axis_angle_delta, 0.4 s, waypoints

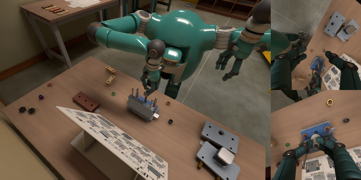R 392 -66 170, 0 -1 -100, 50 86 -1, 8, tips 0 -15 145, 12 9 146, -12 12 146. L 320 224 333, -1 0 -100, 98 21 -1, 50, tips 0 34 146, 12 -33 147, -12 -33 146. Base. Camera 851 4 682, -63 -19 -75, -34 94 6

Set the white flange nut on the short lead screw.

right position: -0.1 0.0 -0.5; gripper: 0.0; thumb: 0.0 0.6 -0.3; index: 0.0 -0.4 -0.2; middle: 0.0 -0.6 -0.2
left position: 0.0 0.0 0.0; gripper: 5.0; thumb: 0.0 -0.1 0.0; index: 0.0 0.0 0.0; middle: 0.0 0.1 0.0
base: 0.0 0.0 0.0
